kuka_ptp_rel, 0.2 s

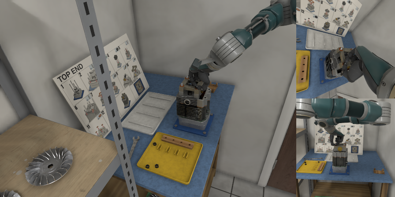R joints 76 64 -92 128 36 -92 104, 474 -241 1001, 4 -3 -100, 80 -60 5, 2, tips 18 34 107, 18 57 109, 7 45 63, -10 43 56, -22 42 51. Torso joints 783. Base. Camera 308 440 1443, 41 -72 -57, -90 -43 -10

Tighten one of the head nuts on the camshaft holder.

GRIP(3.4)
SET_thumb({thumb_x -2.0, thumb_y -21.5, thumb_z 13.0})
SET_index({index_x -5.1, index_y 20.0, index_z 13.8})
